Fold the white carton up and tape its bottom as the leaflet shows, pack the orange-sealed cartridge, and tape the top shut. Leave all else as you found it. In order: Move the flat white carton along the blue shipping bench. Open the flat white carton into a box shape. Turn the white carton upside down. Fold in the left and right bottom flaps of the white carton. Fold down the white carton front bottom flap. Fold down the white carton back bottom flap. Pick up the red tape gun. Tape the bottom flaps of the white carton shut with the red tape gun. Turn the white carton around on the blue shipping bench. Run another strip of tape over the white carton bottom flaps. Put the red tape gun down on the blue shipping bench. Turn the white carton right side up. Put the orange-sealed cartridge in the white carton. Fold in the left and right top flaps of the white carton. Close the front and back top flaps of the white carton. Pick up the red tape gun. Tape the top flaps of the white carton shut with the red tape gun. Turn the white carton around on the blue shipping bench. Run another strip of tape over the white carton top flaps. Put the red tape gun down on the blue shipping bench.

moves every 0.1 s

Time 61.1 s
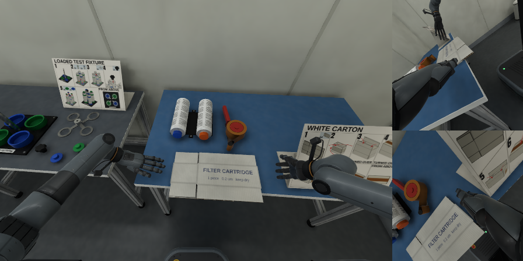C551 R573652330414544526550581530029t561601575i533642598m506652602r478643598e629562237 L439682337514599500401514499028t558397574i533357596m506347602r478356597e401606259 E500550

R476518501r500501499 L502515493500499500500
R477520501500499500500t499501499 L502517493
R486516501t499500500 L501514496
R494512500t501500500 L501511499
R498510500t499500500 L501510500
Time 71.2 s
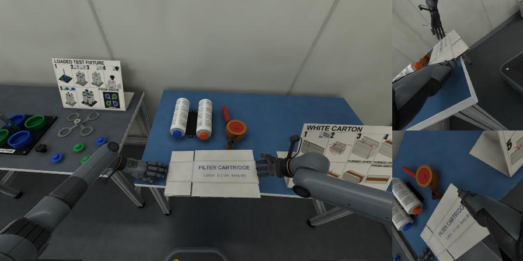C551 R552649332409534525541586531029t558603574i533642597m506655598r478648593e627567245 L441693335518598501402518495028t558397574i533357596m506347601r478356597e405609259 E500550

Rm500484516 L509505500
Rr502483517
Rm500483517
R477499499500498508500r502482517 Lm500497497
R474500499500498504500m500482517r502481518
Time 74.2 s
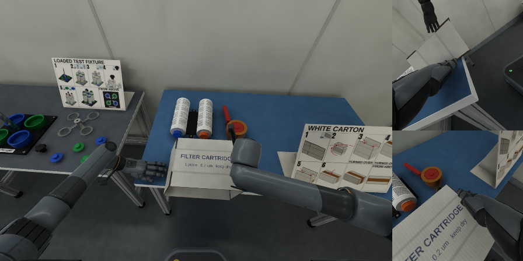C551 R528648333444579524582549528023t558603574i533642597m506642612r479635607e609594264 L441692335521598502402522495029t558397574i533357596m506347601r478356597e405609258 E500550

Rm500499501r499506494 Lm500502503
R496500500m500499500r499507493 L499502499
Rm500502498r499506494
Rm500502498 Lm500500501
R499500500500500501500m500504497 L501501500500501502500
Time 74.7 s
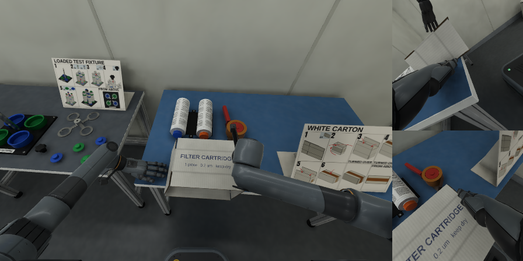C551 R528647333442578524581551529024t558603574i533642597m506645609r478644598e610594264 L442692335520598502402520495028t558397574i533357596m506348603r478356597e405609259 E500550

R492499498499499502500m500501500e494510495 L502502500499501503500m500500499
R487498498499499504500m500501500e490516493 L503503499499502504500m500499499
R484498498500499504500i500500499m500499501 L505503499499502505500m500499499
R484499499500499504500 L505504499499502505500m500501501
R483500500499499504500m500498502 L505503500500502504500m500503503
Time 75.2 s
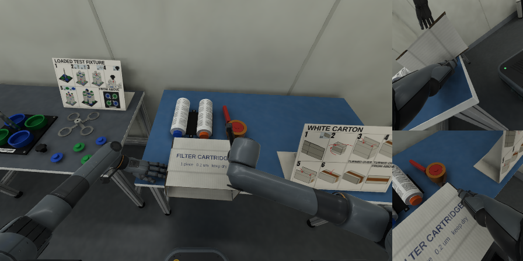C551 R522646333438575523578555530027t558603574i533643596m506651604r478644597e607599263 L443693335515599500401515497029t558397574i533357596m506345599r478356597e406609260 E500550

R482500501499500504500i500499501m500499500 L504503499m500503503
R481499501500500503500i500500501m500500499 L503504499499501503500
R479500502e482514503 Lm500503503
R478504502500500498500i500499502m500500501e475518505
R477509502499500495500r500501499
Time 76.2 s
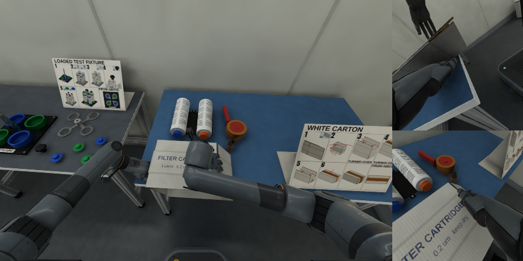C551 R500653334451585521586542529028t558603574i533642596m506654600r478646595e579610276 L443693335515599500401515498029t558397574i533357596m506346600r478356597e406609260 E500550

R481518502500500489500r500499502 Lm500505505
R490510501500500495500m500496505r500499502 Lm500505505
R495504500500499500500m500495506r500497503 Lm500505505
Rr501496505 Lm500505506
Rm500493509r501495506
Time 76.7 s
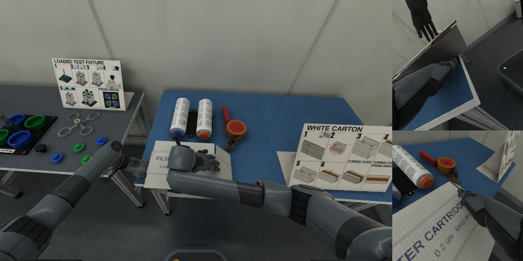C551 R495659334465591521592528528030t558603574i533643596m506657596r478649591e570610280 L443693335515599500401515498029t558397574i533357596m506347601r478356597e405609260 E500550

R503497500500500505500m500493509r501495507 L500503499m500505506
R519486499500500513500m500492510r501494507e536497488 L497501499
R534476498501500518500m500491510r501494507e555493477 L494499499499500504500
R542472497501500520500m500493507r500497504e559490468 L492497498500498504500
R542475497501500519500r500501500e555487464 L492494495500495504500
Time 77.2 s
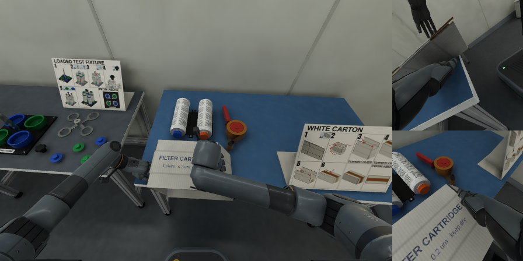C551 R506650333446581522583548529026t558603574i533643596m506648606r478642599e589608271 L441692335513599500401513497028t558397574i533357596m506347602r478356597e404609258 E500550

R538481497501500517500m500497503r500502498e549485462 L492492489499488503500r500499500
R535487497502500516500m500503497e542483462 L492490485499482503500
R534491497502500516500m500505494 L496487482500479504500
R534493497501500516500m500506494 L500485480500477504500m500497497r500500499
R534495497501500515500m500504496 L503486480499476502500m500496495r500499498
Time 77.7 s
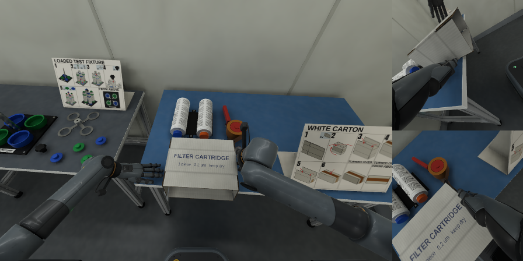C551 R526642332423559523564571530027t558603574i533643596m506651603r478644597e612598250 L439685326507600502407507464026t558397574i533357596m506351606r478356597e397606238 E500550

R531497497502500513500 L505488483498476500500
R526499497504500511500e518476473 L507491485497477498500r500499498
R520500497505500509500e513480477 L509494487496479495500m500499499r500498497
R514502496505499506500 L511497489494481491500
R510505495506500503500 L513498491493482488500r500497497
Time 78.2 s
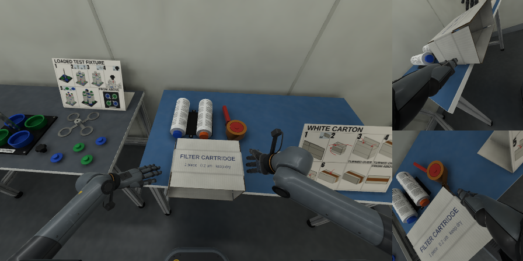C551 R538641330413541526549580536028t558603574i533643596m506653601r478644597e621587236 L443681318514599498431508428028t558397574i533357596m506347601r478358600e400608221 E500550

R505507495507500501500 L515499492492483486500
R501507494508500500500 L516499493491483484500
R500507494509500500500 L517499495491484483500r500498497
R501508493508500500500 L517497496492484483500r500499499
R501508494508500500500 L517496497492483483500r500501500
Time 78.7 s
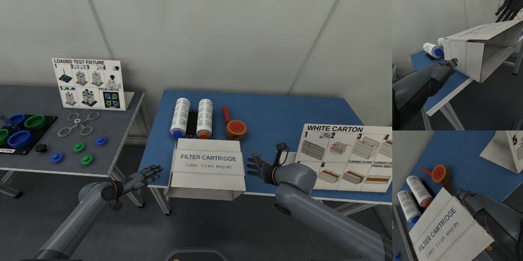C551 R540645327412536531548574548028t558603574i533643596m506653601r478644597e618590226 L453679315545589492461511409028t558397574i533357596m506347601r478354596e408611214 E500550

R500508494508500500500 L518495498491483482500e521508487
R500508494508500500500 L517494499491484483500r500501501e522508488
R501508495508500500500 L517492500491484483500
R501508495508500500500 L516491501492484483500
R501509494508500500500 L515490503492484483500
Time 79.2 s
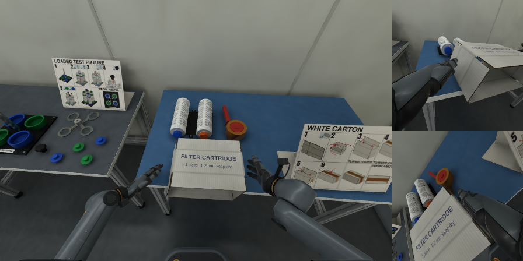C551 R540649325412531536548565559028t558603574i533643596m506653601r478644597e612595216 L463674315573568497494503400028t558397574i533357596m506347601r478356597e419615207 E500550

R500510494508500500500 L515490504491483483500
R500509495508500500500 L515489505492483483500
R501509495508501500500 L514488505492484483500
R501510495508501500500 L513487507491484483500
R501509495508500500500 L511487508491483483500e517500493
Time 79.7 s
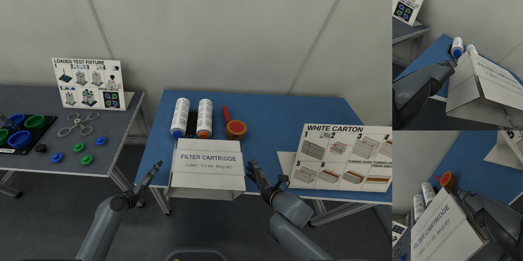C551 R541654322413526541548555568028t558603574i533643596m506653601r478644597e602601206 L471667318590542514523483404028t558397574i533357596m506347601r478356597e433617202 E500550

R501509496508500500500 L510487510492483483500e508498495
R500510496508500500500 L509487510492484484500e509499495
R500508496507500500500 L507488509493487486500e512500496
L504493505496493492500e508500498
R500501499501500500500 Le502500499
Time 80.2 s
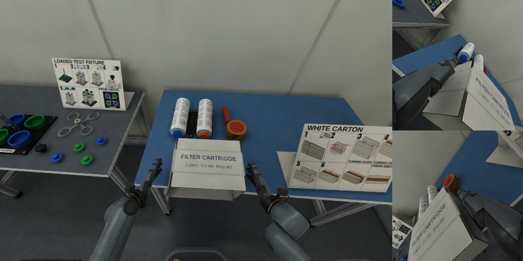C551 R541657320412521544548546575028t558603574i533643596m506653601r478644597e594605201 L475660323592521533539462416028t558397574i533357596m506347601r478356597e438616200 E500550

hold
hold
R500500500
hold
R501499501498500500500 L497505496503505506500
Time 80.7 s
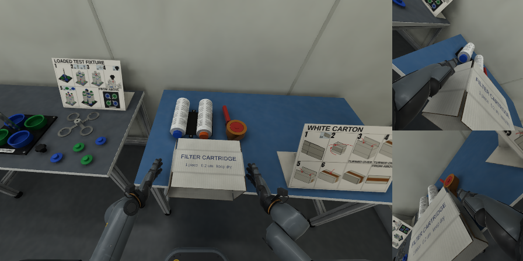C551 R541658320412520544548546575028t558603574i533643596m506653601r478644597e594605201 L475660323592521533539462416028t558397574i533357596m506347601r478356597e438616200 E500550

R500496503497500500500 L494511492507512513500
R500495503496500500500 L492513490508516516500
R500495503495500500500 L490513491508516517500
R501495503495500500500 L489513492509516517500
R501496503496500500500 L488512492509516517500
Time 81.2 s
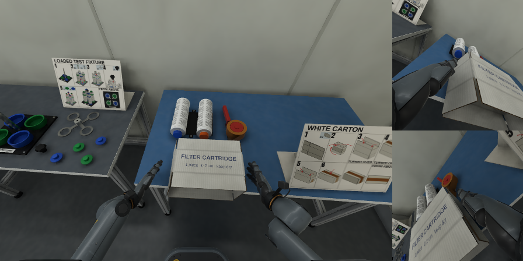C551 R541655321412524542548552571028t558603574i533643596m506653601r478644597e600602204 L471667318589544513522485404028t558397574i533357596m506347601r478356597e419613204 E500550

R501496503496500500500 L487512493508517517500
R500496503495500500500 L487511495508516517500
R500495503495500500500 L485510496509516517500
R501495503496500500500e514492512 L485510496508516517500
R501495504496500500500e514492512 L484509498508516517500
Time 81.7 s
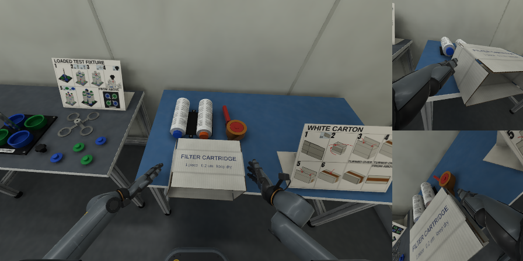C551 R542653323412527540548558566028t558603574i533643596m506653601r478644597e606599209 L463674314572570498493504400028t558397574i533357596m506347601r478356597e404608212 E500550

R501496504496500500500 L484508499508516517500
R501496503496500500500 L484506501508516517500
R501496503495500500500 L483505502508516517500
R500496504495499500500 L483504502509516517500
R501496504496499500500 L484504503508516517500
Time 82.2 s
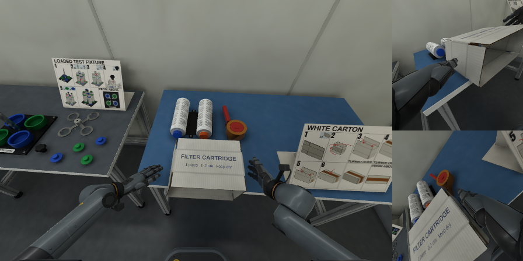C551 R542651325412530537548563561028t558603574i533643596m506653601r478644597e612596215 L453679315543590493460512409028t558397574i533357596m506347601r478356597e395603219 E500550

R501496503496500499500 L484502505508516517500
R501496503495500499500 L484501506508516517500
R500495504495500500500 L485501506508516515500
R500494505495500500500 L487501508508517513500
R500494506494500500500 L488503510506519510500e490491522
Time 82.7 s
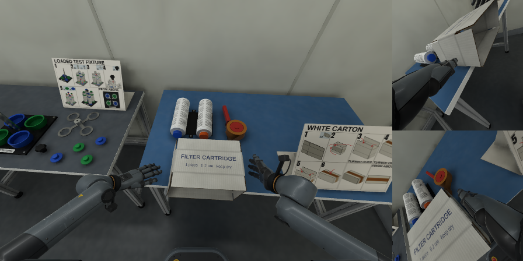C551 R542649327413534534548568555028t558603574i533643596m506653601r478644597e617592222 L444680318513599500431509428028t558397574i533357596m506347601r478356597e389598227 E500550

R500493506493500500500 L489505512505520506500
R499491506491500500500 L491508515504522503500
R499491507490500500500 L493511517502523500500
R499491508490500500500 L496512519501524498500
R499490508490500500500 L499512520501524497500
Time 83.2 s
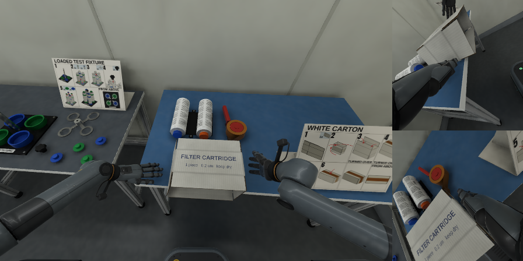C551 R542645330413539529548577542028t558603574i533643596m506653601r478644597e622585233 L439685326508600503407509464028t558397574i533357596m506347601r478356597e388596245 E500550

R498491507490499500500e506486524 L502512520501523497500
R496491507491499499500e504489523 L504512520501522497500
R491494506494500497500e499500519 L507511513500516498500
R484498503497500496500 L510510505500507499500
R476500501499500493500 L508507501
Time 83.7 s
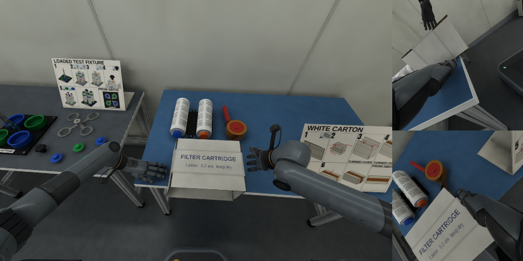C551 R539642333414545523550580532028t558603574i533643596m506653601r478644597e622584243 L441691334514599500401514496028t558397574i533357596m506347601r478356597e398602262 E500550

R470501501500500490500 L504504499
R467503502500500487500 L502503499500500501500
R465506503499499486500
R464509503499499486500 Lm500501502
R464512502499500485500e465522537 Lm500502502
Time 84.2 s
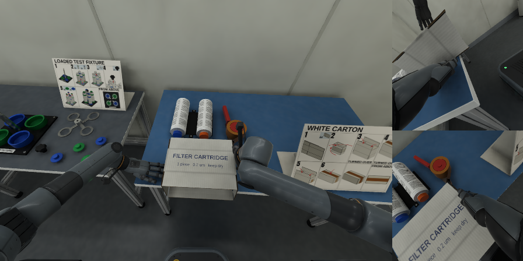C551 R520645334427565522568566531029t558603574i533644595m506653601r478644597e609599259 L443693335514599501401514496029t558397574i533357596m506346600r478356597e399603262 E500550

R466516502499500485500e461520534 Lm500502503
R467519502499500485500e455525524 Lm500502502
R468521501499500486500i500498501e453522519 L499501500m500502503
R471522501499500487500 L498501500m500502502
R478521501499500489500 L493500500
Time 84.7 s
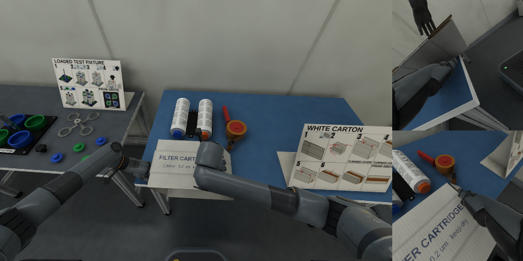C551 R504656335449583521584544530028t558603574i533642596m506654601r478645596e585609273 L443693335514599501401514496029t558397574i533357596m506346600r478356597e399603262 E500550

R484519501499500492500r500499501 L488499500m500503503
R488518500499500494500m500499500 L483498500
R489516500500500495500i500499501r500498502 L483498501
R489517501500500495500i500501500m500498502 L483498501
R489517501499500496500r500498503 L483498501
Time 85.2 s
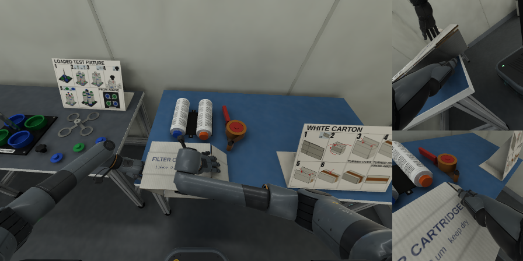C551 R497664335463590521590531530029t558603574i533644594m506655598r478646594e573611278 L435691335513599501401514496028t558397574i533357596m506348602r478356597e397601262 E500550

R491514500499499498500i500500501m500496505r500498503 L488499501
R495510500499499502500i500497504m500495506 Lm500499499
R498506501m500497504r501495506
Ri500497503m500497504r501496505
Ri500497504r501495506
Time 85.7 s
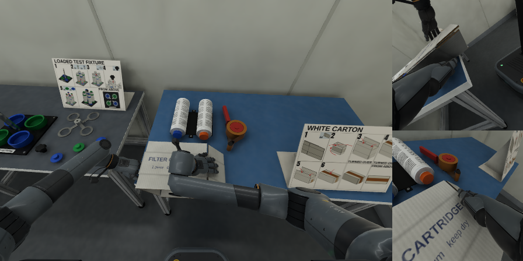C551 R495667335466592521592527530030t558603574i534644595m506655599r478646595e569611278 L432691335513599501401513496028t558397574i533357596m506348602r478356597e397601262 E500550

Ri500497504m500496505
R498504500i500497504m500496505 L499501501
R496508500i500498502m500496505 L499502501
R495510500i500499501e499500501 L499503501
R493512500m500497503 L498503500
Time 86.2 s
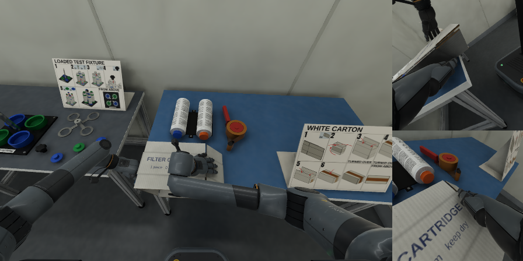C551 R495668336467592521592526530029t558603574i533644595m506654600r478645596e568611280 L431692335513599501401513496028t558397574i533357596m506347601r478356597e397601263 E500550

R493512500i500497503m500497503 L498503501
R495511500m500496505r501494507
Rm500493507r501493508
Ri499494507m500493508r501492509
hold
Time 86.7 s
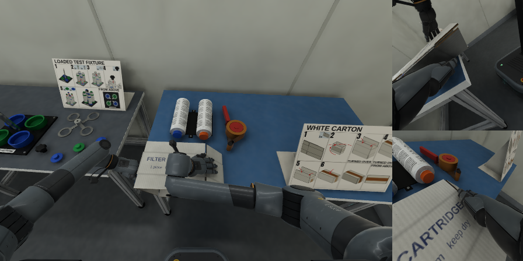C551 R494669336470593522593523530030t558603574i534645593m506655598r478647594e566611280 L431692336513599501401514496029t558397574i533357596m506346600r478356597e398601264 E500550

Rm500493508r501492509
Ri499494507m500492509r501491509 Lm500502502
Ri499493508r501491510 L499502502
Rm500491509r501490510
Rm500492508 L499502502m500502502
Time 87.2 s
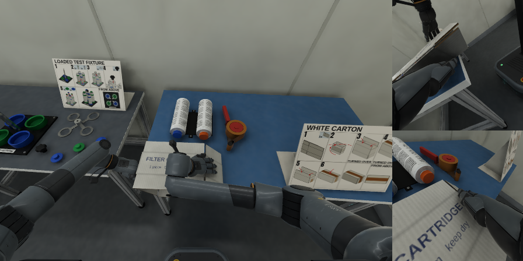C551 R494669336470593522593523530028t558603574i533643596m506653601r478645596e566611280 L431692336513599501401514496029t558397574i533357596m506346600r478356597e398601264 E500550

Ri499494507
Rm500492508r501491509 Lm500502503
R495507499m500492509
R506493499498499514500i499494506 Lm500503503
R521475500499499521500r501491509 Lm500502503
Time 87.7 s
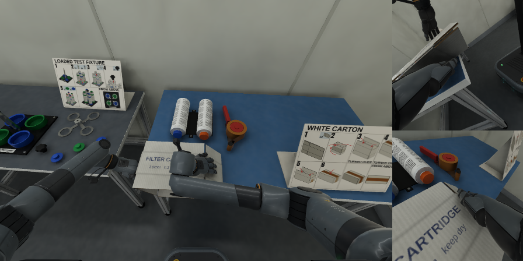C551 R497666335462590521590531530024t558603574i533638601m506648607r479639602e570611279 L431692335514599501401514496029t558397574i533357596m506346600r478356597e399601263 E500550

R533464500500499524500i499496504m500495505r501495506e562493476 L501500499499498501500
R538460499501499522500i500503496m500501499r500500501e561487474 L500498497500496502500m500504504
R537466498501499520500i501505494m500506494r499506494 L500495492500491502500m500505505
R533476499500500518500i501505494m500507493r499506494 L499492487499485503500
R531484499500500516500i500503497m500505494r499506493 L498488483499480503500m500502501
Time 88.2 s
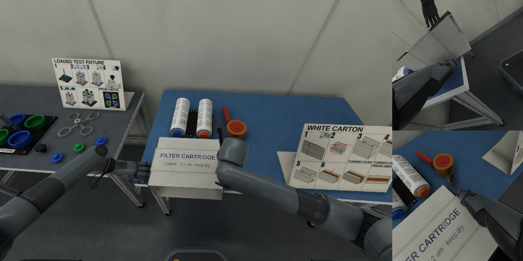C551 R514648335431570521572562531027t558603574i533642597m506651603r478642600e599605264 L430689331511599502403511479027t558397574i533357596m506350604r478356597e393600255 E500550

R532489499501500516500 L500485480499476503500m500499499
R531492498501500515500e532479468 L504485479499475503500m500497497
R531493497502500515500e529476470 L507485480499476502500
R527495498503500513500 L509488483498477499500
R522498498503500510500 L511491486496478495500
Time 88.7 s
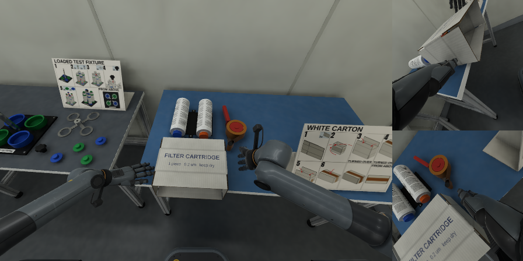C551 R530643334415548523553578534028t558603574i533642596m506653601r478644597e615594247 L433682321508600502422507438028t558397574i533357596m506347602r478356597e383591236 E500550

R516500497504500507500 L512494489495479492500
R511502495506500505500 L513496490494481489500
R506504495507500503500 L515498491492483486500
R502506494508499501500 L516499493492483484500
R501507494508500500500 L516499495492483483500
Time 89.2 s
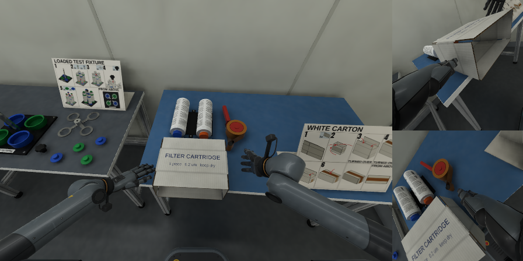C551 R534644332412539526547577543028t558603574i533642596m506653601r478644597e618592236 L441680316529595495448512415028t558397574i533357596m506347602r478356597e386594226 E500550

R500507494508500500500 L517498497492484482500
R500506494508500500500 L517497497492484483500
R500507494508500500500 L517495498492484483500
R500507494508500500500 L517494498492484482500
R500508494508500500500 L517493500492484482500
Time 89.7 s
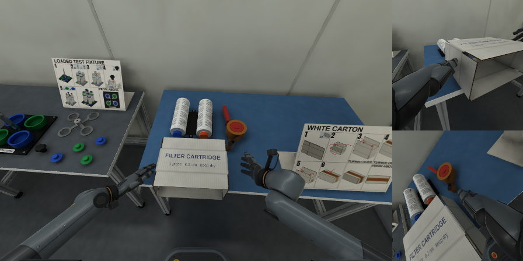C551 R534648328412535532547568556028t558603574i533642596m506653601r478644597e614596226 L452676315564577496484508402028t558397574i533357596m506347602r478356597e391599219 E500550

R500508495508500500500 L516492501492484483500
R500508495508500500500 L516490502492484483500
R500507495508500500500 L515490504492484483500
R500508494508500500500 L514489505492484483500
R500508495509500501500 L514488506492484482500
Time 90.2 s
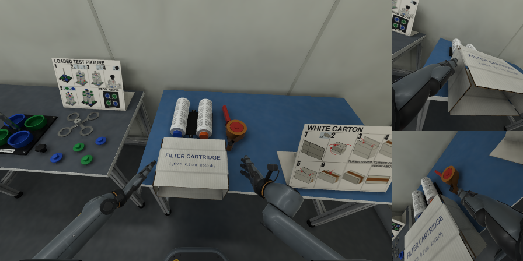C551 R534652326412529537547559566028t558603574i533642596m506653601r478644597e607602216 L461669317585552509515493401028t558397574i533357596m506347602r478356597e400605212 E500550

R500509495508500501500 L513488506492483482500
R500509495508500500500 L512487508492483482500
R501508495508500500500 L511486509492484483500
R501509495508500500500 L510486510491484483500
R500509496508500500500 L508487510492484483500
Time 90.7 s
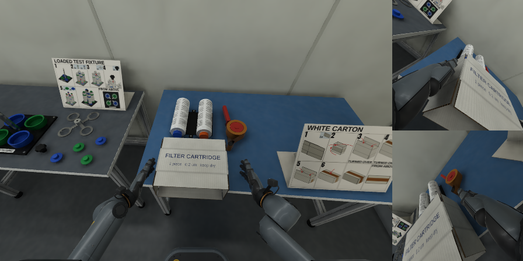C551 R534657323412523541547548574028t558603574i533642596m506653601r478644597e596606207 L467661323592525531538468413028t558397574i533357596m506347602r478356597e419613203 E500550

R500506498505500500500 L505491507495489488500
hold
hold
hold
hold
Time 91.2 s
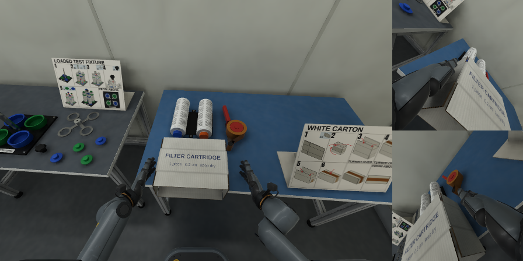C551 R534658323412522541547546576028t558603574i533642596m506653601r478644597e593608205 L468659325591519536541462417028t558397574i533357596m506347602r478356597e427614201 E500550

hold
L501499499
L501499499
hold
hold
R483507494510500500500 L503504497505500499500
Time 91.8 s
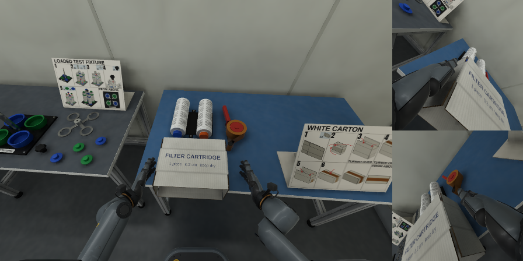C551 R534658323412522541547546576028t558603574i533642596m506653601r478644597e593608205 L468659324591519536541463417028t558397574i533357596m506347602r478356597e427614200 E500550

R467513490518501499500 L504508494510500499500
R466511491515501499500 L502508493509500499500e463490512
R474506495508500500500 L503505496e482495508
R484503499503500500500 L510502499501500500500e502502501
R490502501 L515501499e515505496
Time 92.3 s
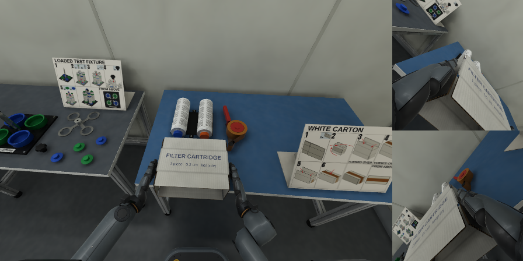C551 R521661320412513546548528583028t558603574i533642596m506653601r478644597e569615198 L472662322591514538541472413028t558397574i533357596m506347602r478356597e417612204 E500550

R490501500 L515500499e519506495
R488499500 L511499499e516505496
R490499500 L506500499e510503498
Rt499500500 Lr500501501
Ri500499502m500499502 L507500500
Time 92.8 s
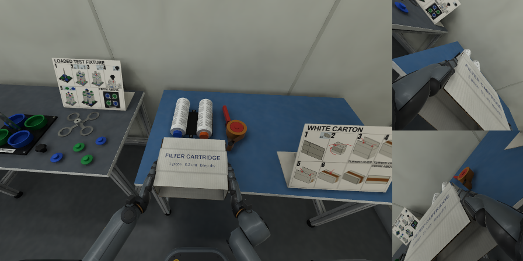C551 R517662320413514547549528583029t557603574i533644595m506654600r478645596e564615198 L475662322591514540542472414029t557397573i533356595m506346600r478355596e423613202 E500550

Lm500502502
Rt501500501i500498503r500499502 Lt501500501i500502502r500502502
R496495502498498500500i500499502 L509495502498503499500m500502503
R499486507493499501500i500499501m500499501 L513486506493503500500t500500501r500503503
R502478511489499501500t502499500m500499501 L515479509489503500500t500500501i500503503m500503504
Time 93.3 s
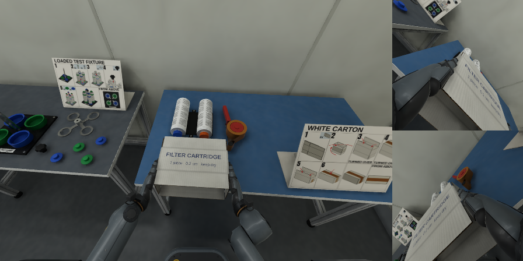C551 R519659321413515547549533581029t557604574i533644595m506654600r478646596e568615198 L476659323591515538541468415030t558397574i533356595m506345600r478355595e433615199 E500550

R504475511488498501500i500498502r500498502e547497518 L516476510486502501500r500503504e546506502
R503472513484498501500m500498502 L516474513483503501500t501501500e531508512
R502470516480498502500i500497503 L515472516480503500500t501500500i500503504r500503504e513511523
R500471518478498502500t501500501i500499501m500497503 L513472518478502500500t500499500m500503503e495514533
R500474517477498502500i500498502 L512475518477502501500e480515542
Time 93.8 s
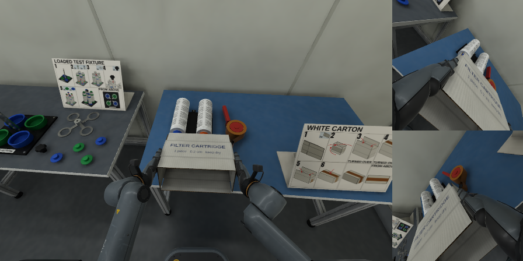C551 R523646329413528541549558565028t557603574i533643597m506654600r478645596e595611214 L480646330591529531542442430030t560397574i533356595m506346600r478355596e446620207 E500550

R500477516477497502500t502499500i500499500r500498503 L511478518477503501500e471514551
R500479517477497502500i500498501m500497503r500497503 L511479518477503500500t496498500i499504505m500504504e468511558
R501482518477498503500i500499500r500498502 L511483519478502499500t497499501e469505563
R501485518477498503500i500498501 L511487520478502499500t496498501e478500563
R501489518477498503500i500499499m500497504r500497503 L511491520477502500500t499500500i500503504e494497562
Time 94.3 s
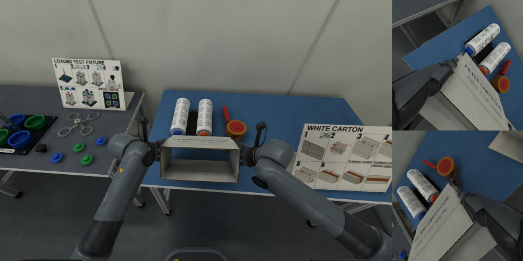C551 R526637337412541526548581533029t559603574i533643597m506653601r478645596e609603242 L484637340590541515544419461029t559397574i533356596m506347600r478355596e432624237 E500550

R502493518478498504500i500499499m500496505 L512495519477502499500t498499500m500504504r500504504e500494558
R503497519477498504500t499501500i500501497 L512498519477502499500i500503503m500504505e497489556
R502500519477499504500i500501497m500497504 L511501519477502499500t495498500i499504504m500505505e502486553
R501503518478499505500i500502495 L511505519477502498500t498499500i499504504m500505505r501504504e503482549
R502505518478499505500r500497503 L512507518478501498500m500503504e499478547
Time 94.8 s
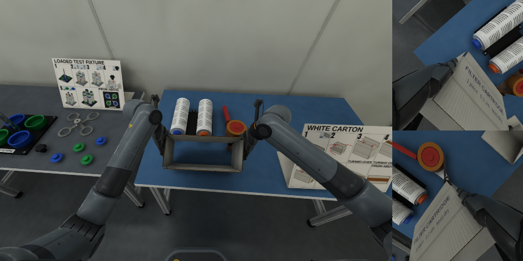C551 R530637347411545508545589497030t560603574i534645595m506654601r478644596e606598264 L487637349588547495547412497026t557396574i533359598m506348602r478356597e431617267 E500550

R503507516481499504500t499500500i500502495m500498503 L514508517481501498500t501501500i500502501e498478541
R504510514485500504500i500499498m500498502r500497504 L515509516485501497500t501501500i500502500r501504505e501480534
R505511513488500504500t497501500i500500501m500497503r501496504 L516510514488500497500t501500500i500501500r501505505e503482527
R507511512491500504500i500499503r500497504 L516511513491500497500i500502500m500503503r501505505e508485521
R512509507494501503500t497501501i500500502m500497503r500498503 L505508510i500502500m500504504r501505505e505492511
